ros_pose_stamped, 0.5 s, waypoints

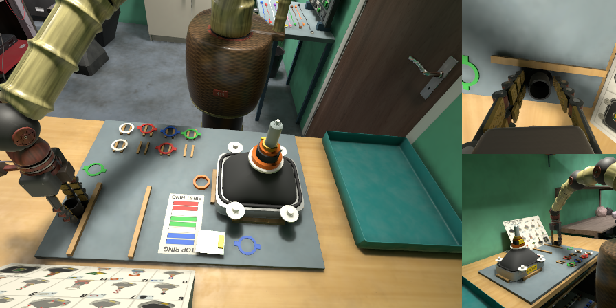R 780 -290 800, -1 0 -100, 96 30 0, 52. Base. Camera 1040 96 1400, -66 -1 -75, -13 99 10
pose: {position: {x: 0.7799, y: -0.2899, z: 0.8000}, orientation: {x: -0.593, y: -0.805, z: 0.000, w: 0.004}}
gripper: {position: 0.0521}
base: {forward: 0.0000, left: 0.0000, turn_left: 0.000}

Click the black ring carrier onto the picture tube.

pose: {position: {x: 0.7800, y: -0.2900, z: 0.7997}, orientation: {x: -0.593, y: -0.805, z: 0.000, w: 0.005}}
gripper: {position: 0.0261}
